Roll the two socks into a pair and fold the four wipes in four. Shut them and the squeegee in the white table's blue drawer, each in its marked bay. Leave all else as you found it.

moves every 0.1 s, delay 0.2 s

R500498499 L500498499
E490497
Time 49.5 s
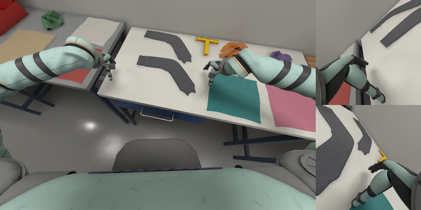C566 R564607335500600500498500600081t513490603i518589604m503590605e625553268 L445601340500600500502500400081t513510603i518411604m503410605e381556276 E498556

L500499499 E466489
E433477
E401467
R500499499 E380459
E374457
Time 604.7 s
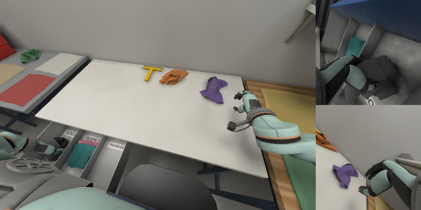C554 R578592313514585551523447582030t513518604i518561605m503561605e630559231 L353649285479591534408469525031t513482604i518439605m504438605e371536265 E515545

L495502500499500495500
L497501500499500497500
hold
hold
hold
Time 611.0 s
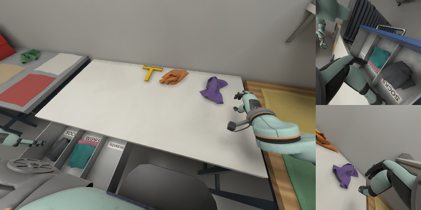C554 R578592313514585551523447582030t513518604i518561605m503561605e629559231 L354611285491595531405482526081t512519599i517406602m503402601e379510258 E515545

Lt500497502i501500500m500503501
Lt500494503i500504502m500505503
Lt500493504i500505502m500507504
hold
hold
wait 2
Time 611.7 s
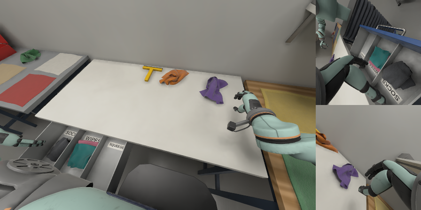C554 R578592313514585551523447582030t513518604i518561605m503561605e629559231 L354611285491595531405482526081t512512603i518411604m503409604e379510258 E515545

L504495509500500499500m500501500e499501497
L507492521501500498500t500498501i500501501m500502501
L511489531501500498500m500502500
L515487538501500497500i500502501m500503500
L518486540502501497500t500496501i500504501m500502500
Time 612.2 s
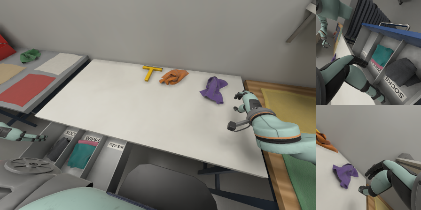C554 R578592313514585551523447582030t513518604i518561605m503561605e629559231 L356609291493595531405484526081t512510603i518411604m503411605e378510258 E515545

L519487540502501497500t500498500i500501500m500502500
L520490538502500497500t500499500
L521491537502500497500t500499500i501500500m500502500
L522493536502500497500i500501500
L522496535502500497500t500498500i500502500m500502500
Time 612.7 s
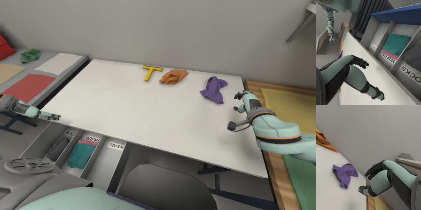C554 R578592313514585551523447582030t513518604i518561605m503561605e629559231 L366603313498594533404489527079t513506604i517415605m503414605e378513260 E515545

L524497534t500495501i500503501
L526498533t500498500i500501500m500502500
L530498532
L532498531i500501499m500502500
L535498529t500497500i500501500
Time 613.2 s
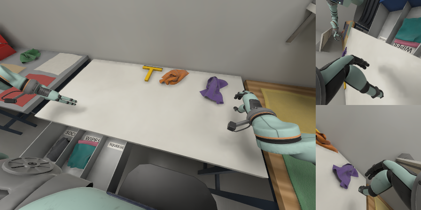C554 R578592313514585551523447582030t513518604i518561605m503561605e629559230 L380602333501594534404491527073t513503605i518418606m503417605e375521265 E515545

L536498528t500491501i500504501m500503500
L537498527t500499500i500501500m500502500
L538498526t500501500i500501500m500502500
L539498526
L538498526t500501500i500501500m500501500
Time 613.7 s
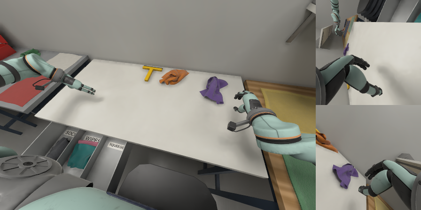C554 R578592313514585551523447582030t513518604i518561605m503561605e629559230 L399602349501594535404491527066t513499605i518420606m503420605e374534273 E515545

L537498524502500500500t500497500m500501500
L537498523t500499500m500501500e514514523
L537499523503500500500t500497500i500501500m500502500
L538500523504500500500t500491500i500506500m500504500
L539501522503500500500t500499500i500499500m500501500
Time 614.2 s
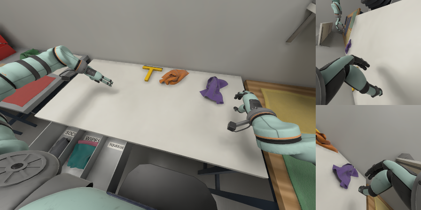C555 R578592312514585551523447582030t513518604i518561605m503561605e629559230 L420602364501593536404490527065t513499605i518421606m503421605e380545286 E515545

L538501521503500500500t500495500i500503500m500503500
L539501521503500500500t500504500i500499500m500499500
L539501520503500500500m500501500
L540502520504500500500t500503500i500500499m500499500
L540502519504500500500m500501500
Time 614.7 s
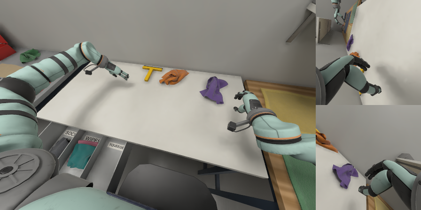C555 R578592312514585551523447582030t513518604i518561605m503561605e629559230 L442603376501591541404489526059t513495605i518424606m503424605e391552299 E515545

L540503518503501500500t500496500i500501500m500502500
L541503518503501500500t500500499m500501500
L541503517503500501500t500499500i500503500m500501500
L540503516503500500500t500494500i500507500m500503500
L532503512503500500500t500501500i500501500m500501500
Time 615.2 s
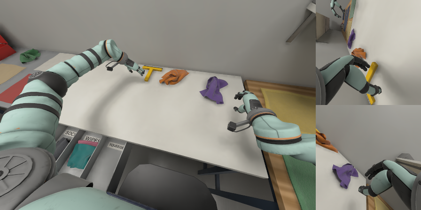C555 R578592312514585551523447582030t513518604i518561605m503561605e629559230 L464606387501589545405487527058t513496605i518425605m503425605e408557310 E515545

L521502507t500501500i500498500
L511499502502500500500m500499500
hold
hold
hold
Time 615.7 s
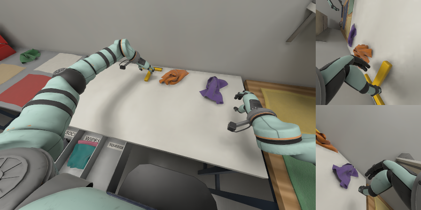C555 R577592312514585551523447582030t513518604i518561605m503561605e629559230 L477607393500587549405486526057t513495605i518426605m503426605e421558315 E515545

L499499499
hold
L500500499499500499500t500498500i500502500m500501500
L502504501497500498500t500494500i500505500m500502500
L503508502495501497500t500499500i500501500m500501500
L503512503493501495500t500490500i500507500m500505500
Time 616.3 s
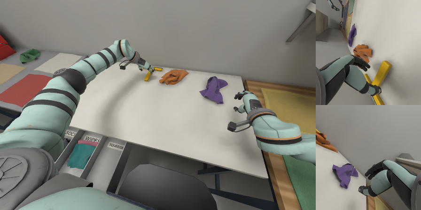C555 R578592312514585551523447582030t513518604i518561605m503561605e629559230 L477608393501588547404487527056t513495605i518427605m503426605e422559316 E515545

L502514503494501495500t500499500i500502500m500502500
L501515502496501497500t500495500i500504500m500502500
L501514501t500502500i500499500m500502500
L500509499
L500505497i500499500
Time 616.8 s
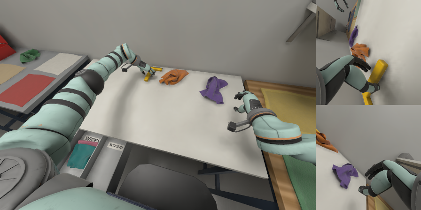C555 R578592312514585551523447582030t513518604i518561605m503561605e629559230 L479616395509592538404497529045t513488605i518432605m503430605e436562318 E515545

hold
hold
hold
L499499498i501500500
Lt500495499i501503500m500502500
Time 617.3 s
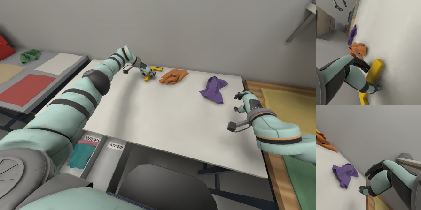C554 R578592312514585551523447582030t513518604i518561605m503561605e629559230 L479619395509592538404497529046t513490605i517432605m504431605e442562318 E515545

Lt501489499i500507500m500504500
Lt501483497i500511499m500506499
Lt501479495i500516497m500509498
Lt499506500i500499500m500501500
Lt499507502i500498501
